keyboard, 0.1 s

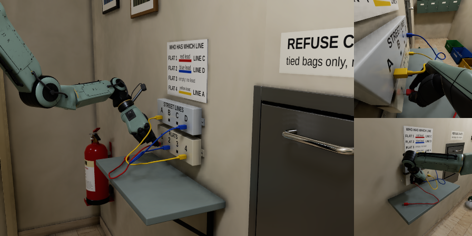R -87 330 1313, 52 81 29, 20 22 -96, 0, tips 13 43 148, 21 71 152, 8 54 75, -13 52 68. Camera 434, 0 18 98, 100 0 0

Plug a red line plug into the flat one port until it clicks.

> k2 l1
